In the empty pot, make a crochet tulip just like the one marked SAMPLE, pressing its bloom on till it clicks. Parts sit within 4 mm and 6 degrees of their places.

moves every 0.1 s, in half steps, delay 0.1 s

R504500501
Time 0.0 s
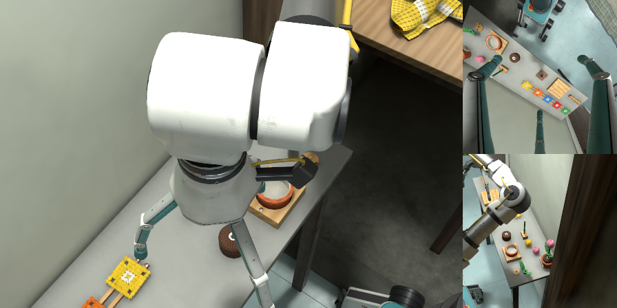C557 R492648311500600500451500413175t500404700i583548700m417548700e537588392

R504510507t500506500i495497500m505497500
R506526517t500512500i490494500m510494500
R505550532t500511500i490494500m510494500
R506572547t500511500i491495500m509495500
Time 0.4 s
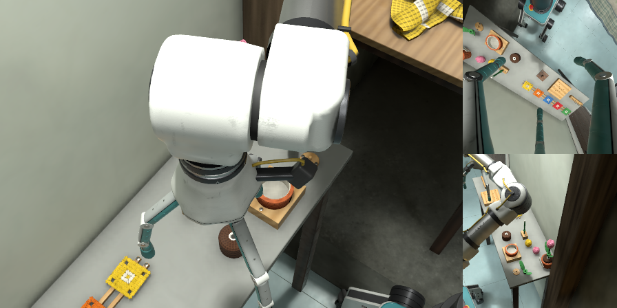C557 R492651312500600500451500413159t500414700i575543700m425543700e537589393

R506590558t500511500i490495500m510495500
R508602565t500511500i491495500m509495500e500560555
R509608569t500511500i491495500m509494500e505564559
R508612570t500511500i491494500m509494500e506566558
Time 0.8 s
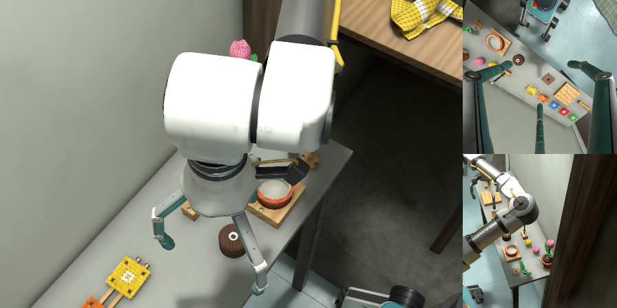C557 R492667323500600500451500413128t500431700i561536700m439535700e538598404

R509612572t500511500i491494500m510495500e507570554
R509614572t500511500i490494500m510495500e512570555
R508612571t500511500i490495500m510494500e513570551
R508614571t500511500i490495500m510494500e514570546
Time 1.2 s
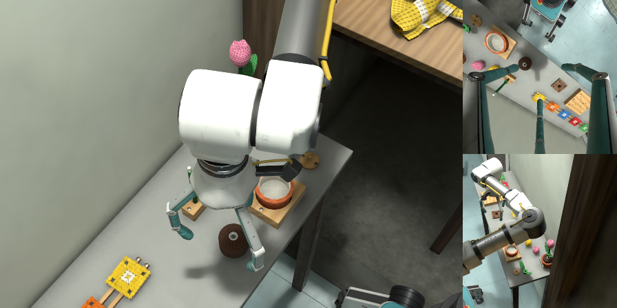C557 R493686334500600500451500413097t500446700i548528700m452528700e541608415

R506608566t500512500i490494500m510494500e515566542
R508598559t500510500i490494500m510494500
R507580548t500506499i493496499m507496499
R507564534t500516497i480488496m520488496
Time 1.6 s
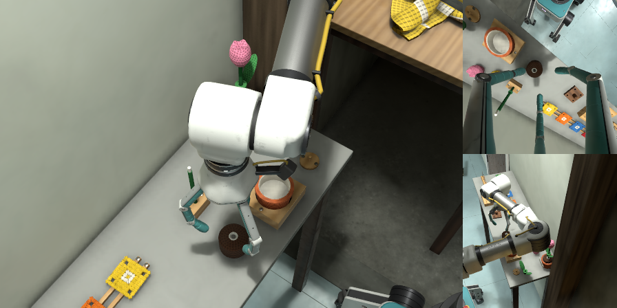C557 R494701343501600500451500413071t500459700i537521700m463521700e544616421

R505544521t500503500i496498500m504498500
Rt500495501i505503501m495503501
hold
hold
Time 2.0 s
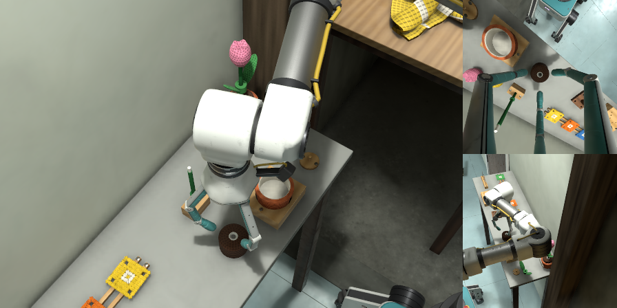C557 R494708347500600500451500413063t500461699i533519699m468519699e545621424

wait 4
R506500500
hold
hold
hold
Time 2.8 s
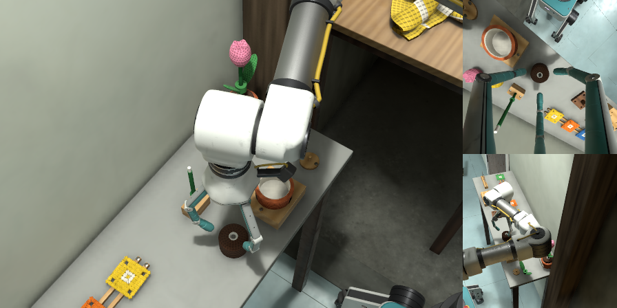C557 R494708347500600500451500413068t500459699i535520699m465520699e545621424

R501510501
R501522501
R500536500499500501500
R500544500
R501544501
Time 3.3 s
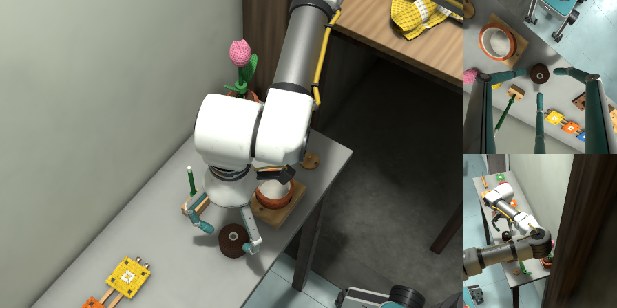C557 R494711347500600500451500413068t500459699i535520699m465520699e545623424

R503540500
R503530500
R503524500t500503500i498499500m502499500
Rt500508500i493496500m507496500
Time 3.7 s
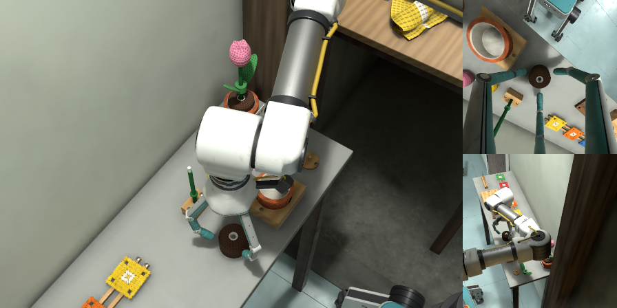C557 R494718347500600500451500413068t500460699i535520699m465520699e545628424

R501508501t500511500i490494500m510494500
Rt500505499i493496499m507496499
R504502501t500501500i499500500m501500500
R504502501t500506499i493496499m507496499
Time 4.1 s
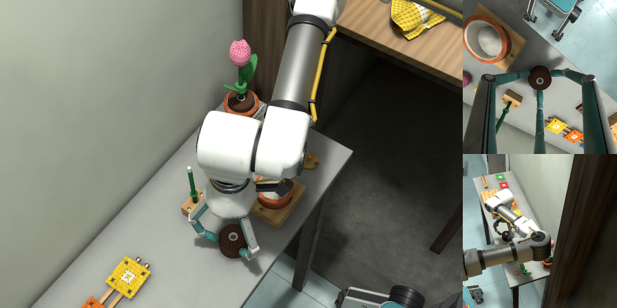C557 R494719347500600500451500413051t500468699i527516699m473516699e545628424

Rt500514497i484491496m516491496
Rt500520494i475485492m525485492
Rt500519495
R503494500i477486492
R503482500t500517496
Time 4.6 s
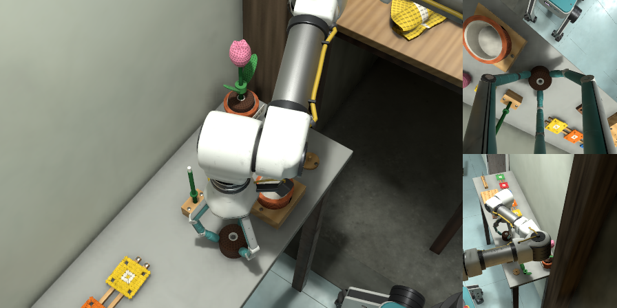C557 R494719347500600500451499413047t500471698i526516699m474516699e545628424

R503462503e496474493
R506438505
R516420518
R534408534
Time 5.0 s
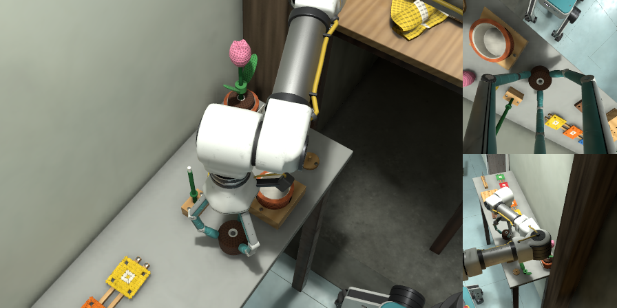C557 R494714347500600500451499413047t500471698i526515699m474516699e545625424

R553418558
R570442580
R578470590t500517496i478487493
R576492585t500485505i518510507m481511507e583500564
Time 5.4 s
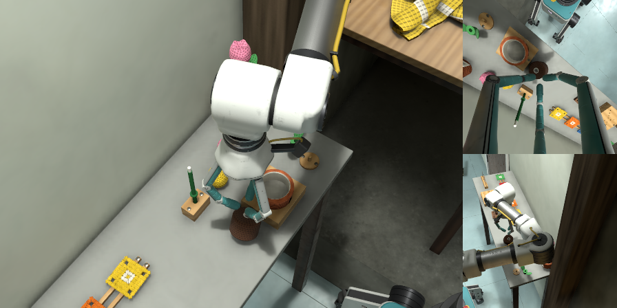C557 R500701355499600500451499413006t500486695i507504692m494503693e554617432

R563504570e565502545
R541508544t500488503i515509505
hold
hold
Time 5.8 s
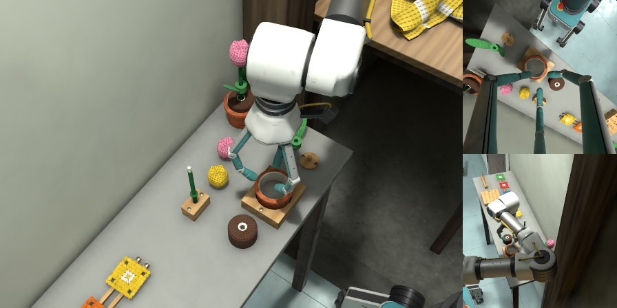C557 R511700367499600499451499413042t500472700i524513699m476513700e568617442

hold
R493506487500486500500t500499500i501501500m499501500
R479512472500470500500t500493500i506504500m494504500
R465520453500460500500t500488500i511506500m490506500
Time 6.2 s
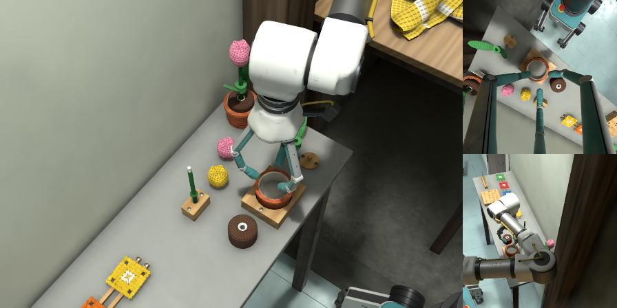C557 R511701367500600499454499411045t500471699i525514700m475514700e566617441

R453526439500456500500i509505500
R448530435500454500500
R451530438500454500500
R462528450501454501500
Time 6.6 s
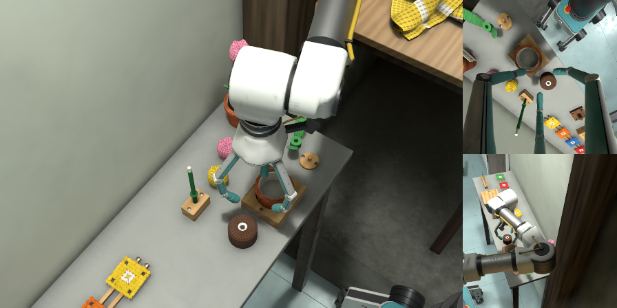C557 R504704359500600500475500403067t500460699i535520700m466520700e557620435

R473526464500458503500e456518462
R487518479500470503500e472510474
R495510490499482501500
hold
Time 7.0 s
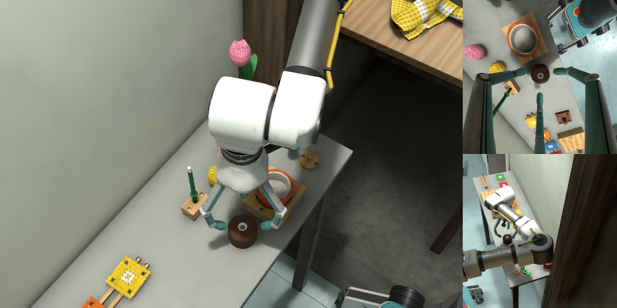C557 R498708352500600500498500400068t500460699i535520700m465520700e550622429

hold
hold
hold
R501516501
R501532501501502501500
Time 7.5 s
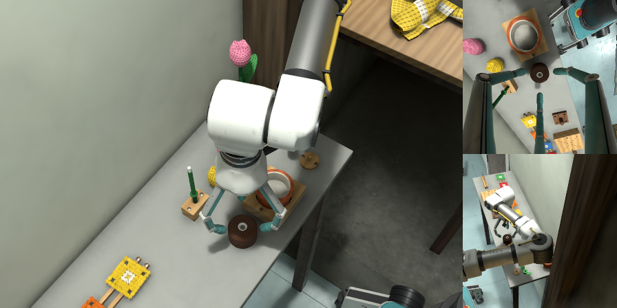C557 R498709351500600500502500400068t500460699i535520700m465520700e550622429

R501546501
R503550500
R503542500
R503532500t500503500i497499500m503499500
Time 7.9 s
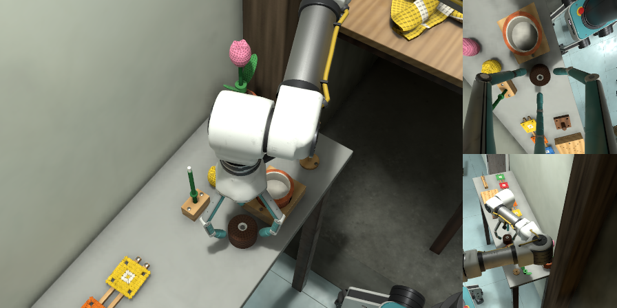C557 R498716352500600500501500400068t500460699i535520700m465520700e549627428

R503520500t500508500i493496500m507496500
R503512500t500502500i499499500m501499500
Rt500506499i492495498m508495498
Rt500502500i498499500m502499500
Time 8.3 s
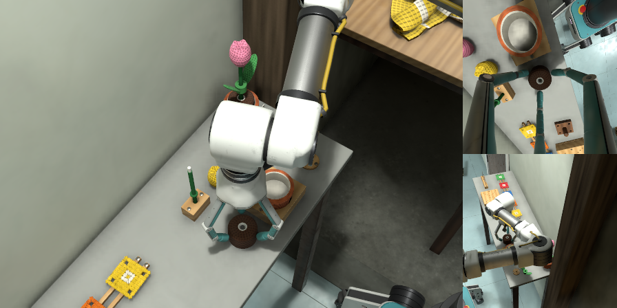C557 R498719351500600500501500400057t500465699i531518700m470517700e549628428

Rt500504500i496498500m504498500
Rt500501500i499500500m501500500
Rt500508499i489494498m511494498
Rt500515496i481489494m519489494
R503494500t500519494i476486492m524486492
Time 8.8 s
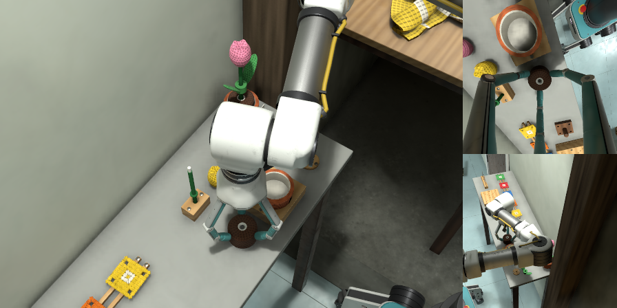C557 R498719351500600500501500400048t500469699i526515699m474515699e549629428

R503484500t500518495
R503466503
R504446504
R510426512
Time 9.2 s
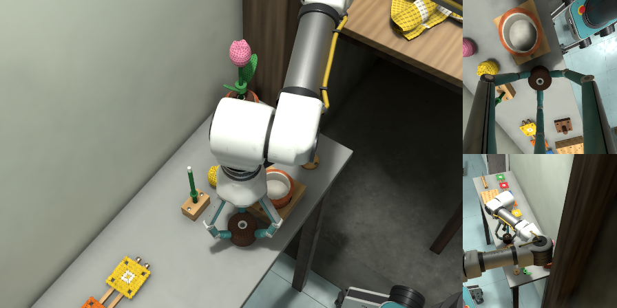C557 R498716352500600500501500400047t500471698i526515699m475515699e549627428

R520410522e520448514
R537414540e538448527
R554434559
R565464572
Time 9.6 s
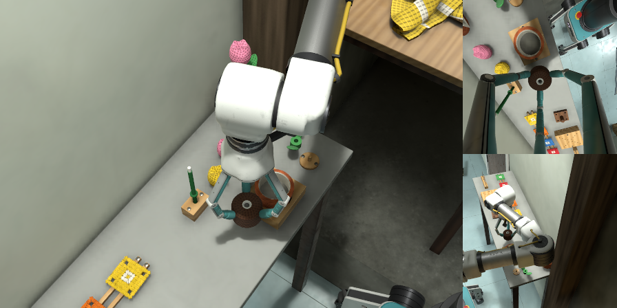C557 R502701357499600500501500400047t500471698i526515699m475515699e556618433

R565486574
R556502563
R543512548
R528514529
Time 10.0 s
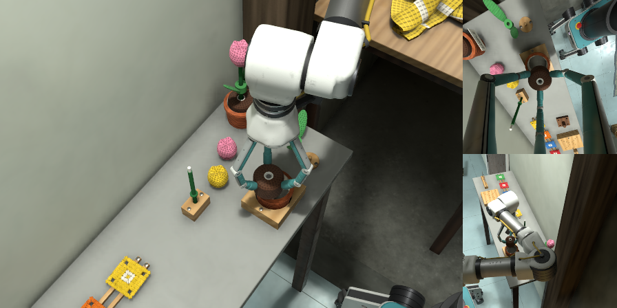C557 R511700368499600500501500400047t500471698i526515699m475515699e568618442

R516510515501498499500
hold
hold
hold
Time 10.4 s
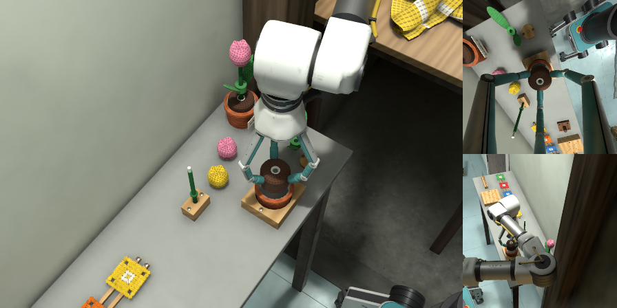C557 R513701370500600501502501400047t500471698i526515699m475515699e570619443

R503508503497500500500
R504514504496500502500
R504520504
R504524504496500502500
R503528503
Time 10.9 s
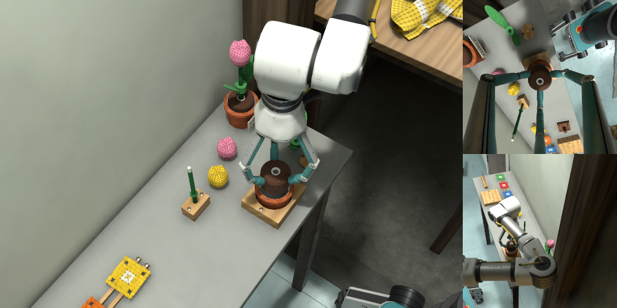C557 R513703370500600499502499400047t500471698i526515699m475515699e571620444

R504532501
R503534500e487518493
R503534500
R503528500
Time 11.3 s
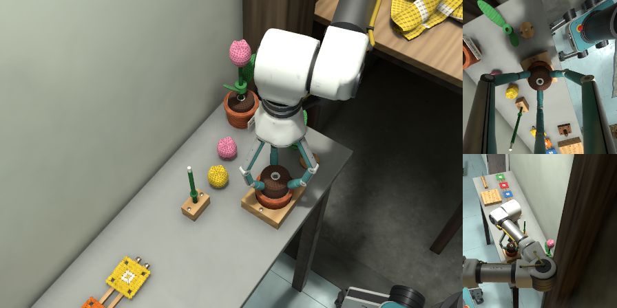C557 R513708370499600498502498400047t500471698i526515699m475515699e571623444

R504522501
hold
hold
hold
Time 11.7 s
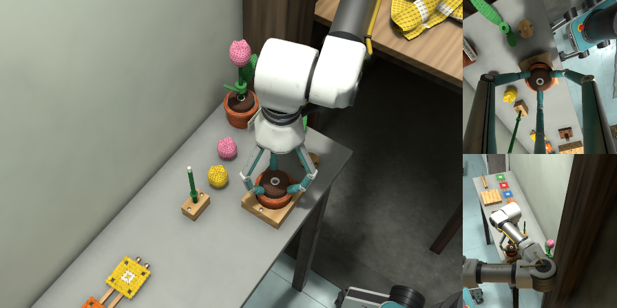C557 R513712370499600498502498400047t500471698i526515699m475515699e571625444

R503502500
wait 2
Rt500508499i488492497m512493497
R503504500t500501500i500500501m500500501
Rt500499500i501501500m499500500
Rt500499500i501501500m499501500
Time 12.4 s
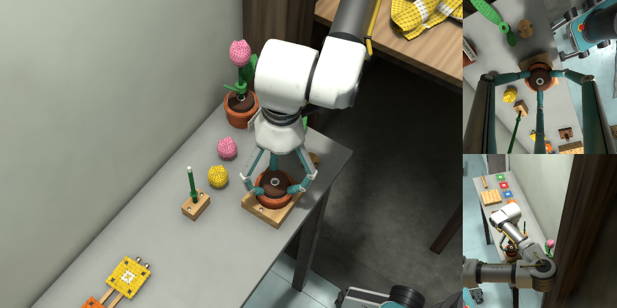C557 R513712370499600498502498400050t500469699i527516699m473516699e571625444

Rt500498500i502501500m499501500
Rt500498500i503501500m498501500
Rt500495500i506503500m494503500
Ri507504501m493504501
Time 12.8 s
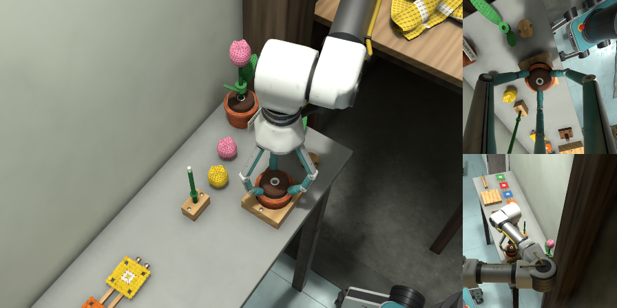C557 R513712370499600498502498400053t500466699i528517699m472516699e571625444

Rt500497501i504502501m493504501
Ri501500501
Ri499499500m501500500
Rm502499500
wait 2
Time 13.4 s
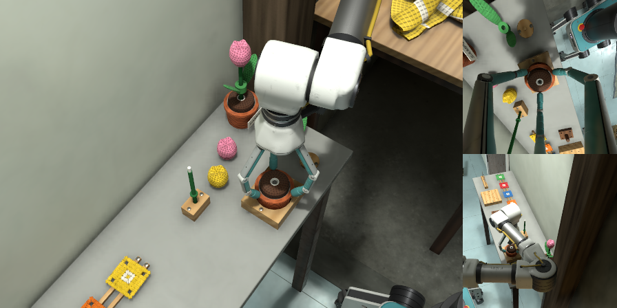C557 R513712370499600498502498400063t500462699i533519699m467519700e571625444

R503490503
R501476501
R494458497
R480444489501500501500t500503500i498499500m503498500
R455440475t500508500i493496500m507495500
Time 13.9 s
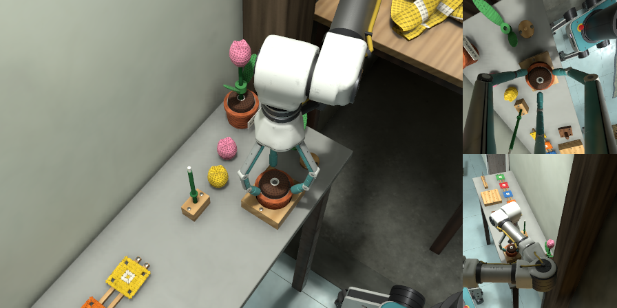C557 R513709370499600498502498400063t500462699i533519699m467519700e571624444

R430440464503500500500t500512500i490494500m511494500
R411442463t500512500i489494500m511494500e417466439
R401442468t500511500i490494500m510494500e420468436
R398442483t500505499i494497498m506496498e430474440
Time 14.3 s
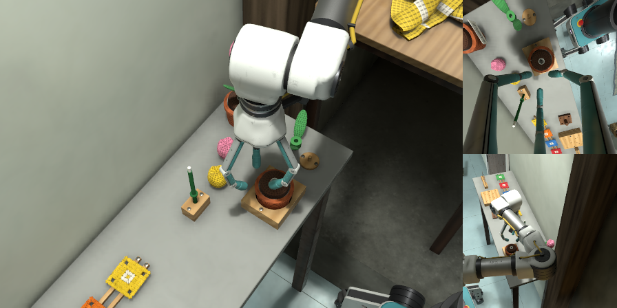C557 R501698365499600499502499400034t500477700i521512700m480512700e560616436

R400444499t500501500i499499500m502499500e439476442
R407450511500500500500t500502499i497499499m503498499e449482449
R419458520t500509498i489494497m511494497e456488456
R437474518501500501500t500499500i501500500m500500501e462502464
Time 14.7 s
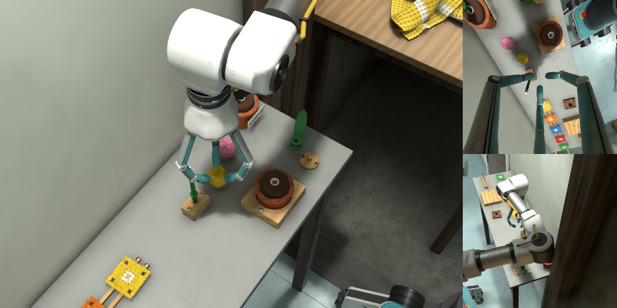C557 R484689364500600499502499400022t500482699i516509698m485508699e552612429

R455488516t500504499i496497499m505497499e471506473
R475496509t500496502i505503503m494503502e477506478
R489498506501500501500e483506484
Ri503502501
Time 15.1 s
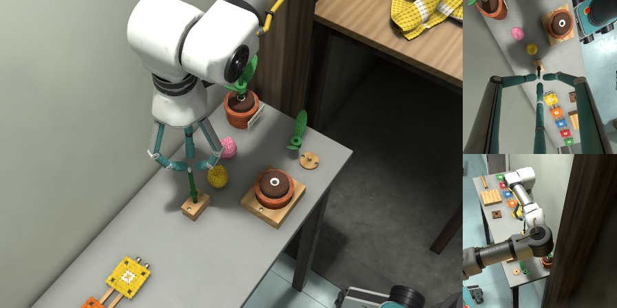C557 R476687367500600500502500400015t500485698i513507698m489506698e550612426

hold
hold
hold
R504512498
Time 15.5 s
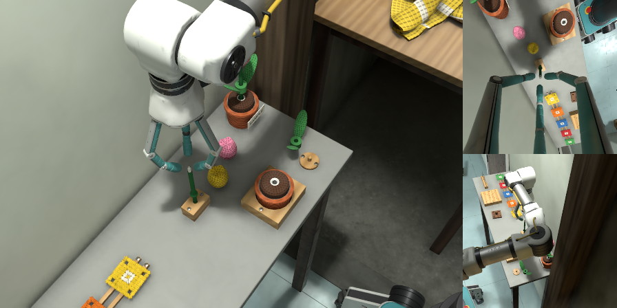C557 R476687367500600500502500400024t500482700i515509699m484509700e550612426

R504526498
R506544497
R504552498t500504500i498499501m503499500
R506554500t500503499i498499500m503498499
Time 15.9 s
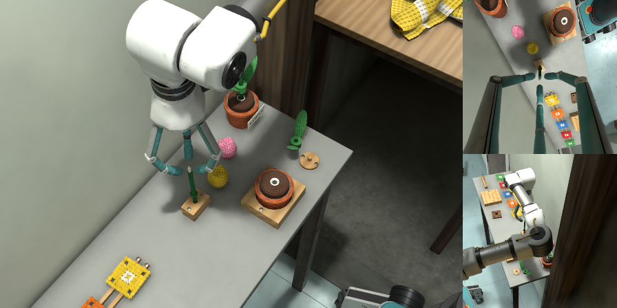C557 R476690367500600500502500400024t500482700i515509699m484509700e549614426

R504548501t500509497i490494496m511494496
R504536501t500502499i498499499m501499499
R503526500t500505499i494496498m505497498
R503518500t500498501i503502502m497502502
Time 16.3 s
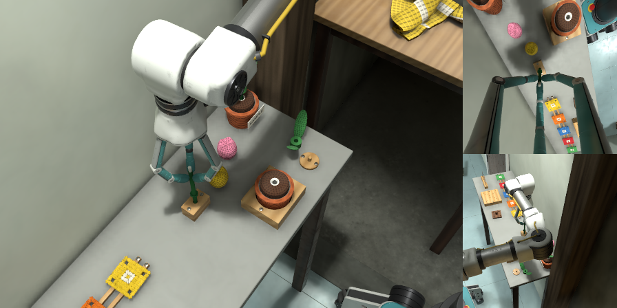C557 R476699366500600500502500400010t500488698i510506698m491505697e548619427

Rt500501501i499500502m500500502
Rt500496501i499500502m496502502
Ri497498501
Ri496497500
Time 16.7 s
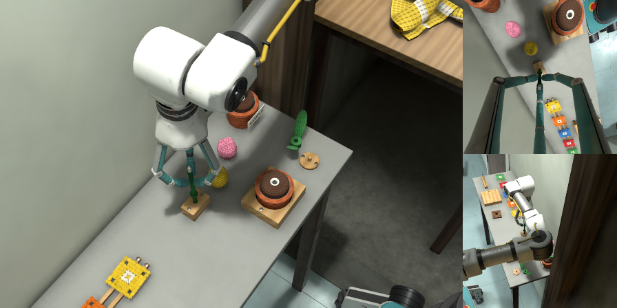C557 R476700366500600500502500400011t500487699i508505700m489506699e548619427

Ri495497500m499501500
Ri498499499m502499499
Rt500508498i490494495m512494496
Rt500515495i482489491m520489492
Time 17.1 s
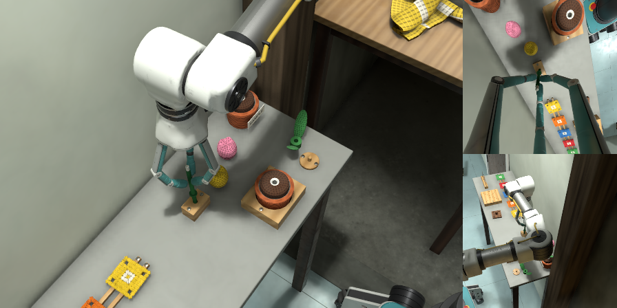C557 R476700366500600500502500400009t500486699i505503699m489506699e548620427

Rt500516494i479488489m520488491
Rt500509496i486492493m511492495
Rt500510496i485491492m512491494
Rt500512496i483489491m514489493
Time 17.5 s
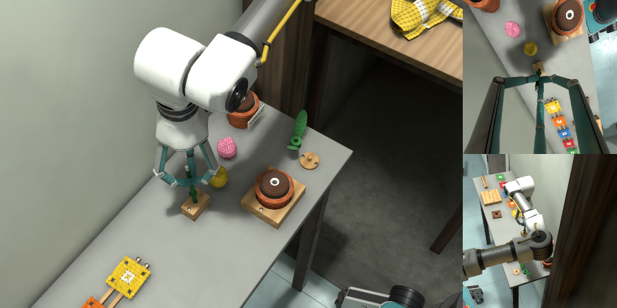C557 R476700366500600500502500400000t500490698i502502698m494505697e548620427

Rt500514494i480488489m517488491
Rt500514495
Rm517487491
Rt500514495i480488489
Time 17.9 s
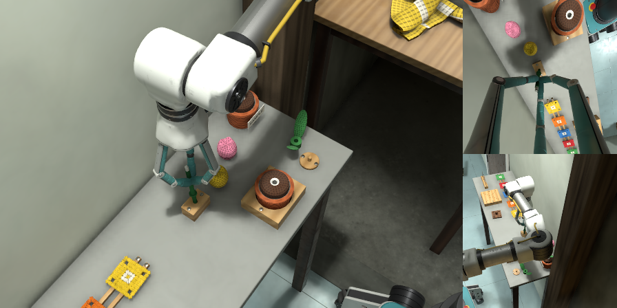C557 R476700366500600500502500400000t500491697i502501698m495505697e548620427

R501490501
R501478501
R500454503t500514495m517486491e493478487
R501428501e495466487
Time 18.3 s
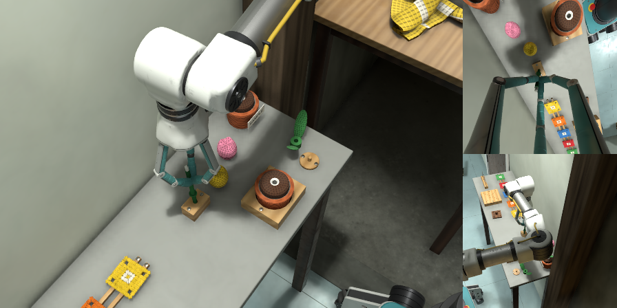C557 R477700366500600500502500400000t500491697i501500698m495505697e548619427

R514404505500502503500t500513495i479490489m517487491e504452493
R534396505e514448500
R567410508t500497502i501502502m495499503
R596432508t500499502m496498503
